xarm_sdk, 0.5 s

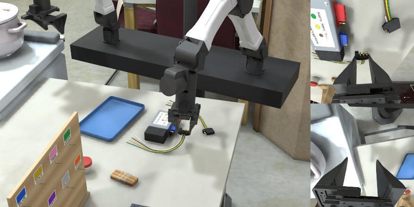R 309 -377 192, 3 1 -100, 7 100 2, 75. L 487 225 44, 24 5 -97, -32 95 -3, 32. Camera 1589 726 889, -75 -41 -53, -47 88 -2
right.set_servo_cartesian([308.8, -376.9, 192.0, 179.1, 1.9, 175.8])
right.set_gripper_position(850)
left.set_servo_cartesian([487.1, 225.2, 43.8, -178.5, 14.0, -161.2])
left.set_gripper_position(364)

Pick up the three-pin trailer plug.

left.set_servo_cartesian([489.0, 236.0, 39.5, -178.9, 11.9, -141.2])
left.set_gripper_position(250)
